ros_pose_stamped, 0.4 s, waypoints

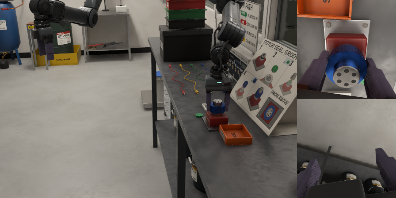R 533 44 222, 0 0 -100, 0 -100 0, 94. L 106 674 72, 0 0 -100, 78 -63 0, 57. Base. Camera 1019 1577 602, -52 -78 -36, -83 56 -2
right_pose: {position: {x: 0.5330, y: 0.0436, z: 0.2225}, orientation: {x: 1.000, y: 0.000, z: 0.000, w: 0.000}}
right_gripper: {position: 0.0940}
left_pose: {position: {x: 0.1057, y: 0.6739, z: 0.0725}, orientation: {x: 0.903, y: 0.429, z: -0.001, w: 0.001}}
left_gripper: {position: 0.0572}
base: {forward: 0.0000, left: 0.0000, turn_left: 0.000}

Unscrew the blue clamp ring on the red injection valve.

right_pose: {position: {x: 0.5329, y: 0.0436, z: 0.2223}, orientation: {x: 1.000, y: 0.000, z: 0.000, w: 0.000}}
left_pose: {position: {x: 0.1057, y: 0.6736, z: 0.0722}, orientation: {x: 0.602, y: 0.799, z: -0.001, w: 0.002}}
left_gripper: {position: 0.0476}
base: {forward: 0.0001, left: 0.0004, turn_left: -0.001}
